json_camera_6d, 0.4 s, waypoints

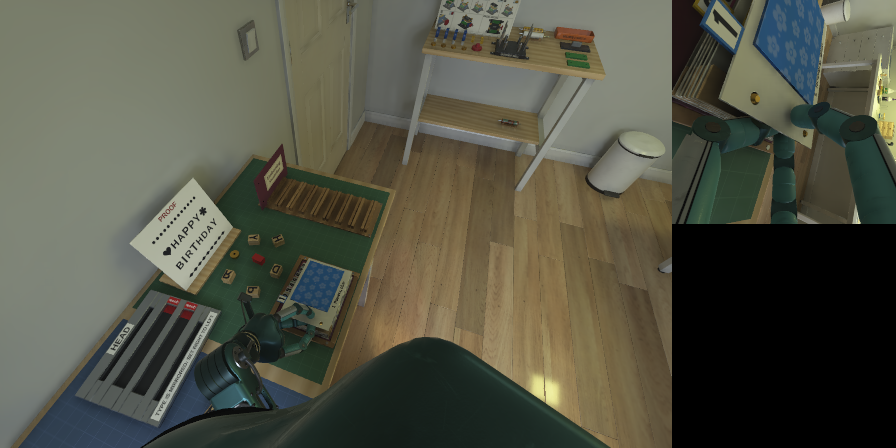R -65 218 694, 69 -6 72, 71 -10 -69, 7, tips 0 -8 149, 13 8 153, -11 6 152. Base. Head -52 52. Camera 737, 0 -62 -78
{"arm": {"position": [-0.065, 0.218, 0.694], "rotation": [-0.118, -0.993, 0.028, 0.714, -0.104, -0.692], "gripper": 0.007, "thumb": [0.000, -0.008, 0.149], "index": [0.013, 0.008, 0.153], "middle": [-0.011, 0.006, 0.152]}, "base": [0.000, 0.000, 0.000], "head": [-0.899, 0.902]}

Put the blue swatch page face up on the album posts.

{"arm": {"position": [-0.065, 0.222, 0.694], "rotation": [-0.113, -0.993, 0.045, 0.717, -0.112, -0.688], "gripper": 0.019, "thumb": [0.000, -0.023, 0.155], "index": [0.013, 0.008, 0.153], "middle": [-0.014, 0.008, 0.152]}, "base": [0.000, 0.000, 0.000], "head": [-0.899, 0.902]}
